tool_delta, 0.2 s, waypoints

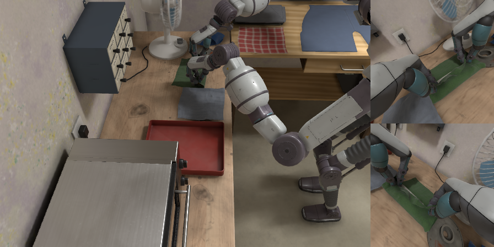R 28 993 1347, -8 99 -15, -98 -10 -16, 0, tips 21 51 154, 31 67 155, 5 62 155. L 15 990 1185, -6 98 17, 93 12 -35, 0, tips 22 -48 154, 32 -62 155, 6 -59 154. Base. Camera 1855, -3 74 67, 100 4 0

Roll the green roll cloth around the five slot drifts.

R500502500t501513496i499491497m501495497 L499498500500500500500t502474489i496518493m501507496 B500500500
